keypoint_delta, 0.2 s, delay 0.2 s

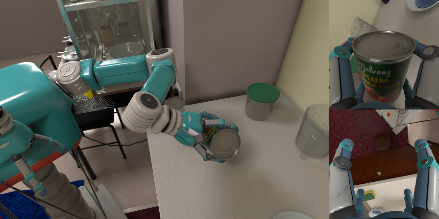R -322 385 262, 0 100 0, 75 0 66, 126, tips 0 -73 123, 72 0 123, 0 72 123, -72 0 123. L 102 431 355, 83 56 6, -5 19 -98, 98, tips 0 55 123, 53 0 123, 0 -56 124, -56 0 123. Camera 1533, -5 67 74, 100 8 0

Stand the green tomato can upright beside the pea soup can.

R499500500501500500501500500 L466514491539451541491486512t500462494i445499481m502557482r556499483
